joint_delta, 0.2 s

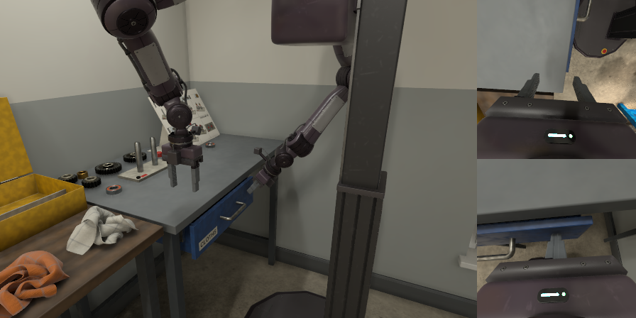R joints -22 13 -35 69 24 -8 25, 300 -162 732, 64 0 -77, 0 -100 0, 0. L joints 62 42 -110 96 -52 -25 50, 355 183 883, 0 0 -100, -100 0 0, 68. Torso joints 944. Base. Camera -156 828 1237, 43 -84 -32, -89 -45 -1

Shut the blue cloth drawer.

R515497505490497502502500 L500499500498499501500500 B500500500
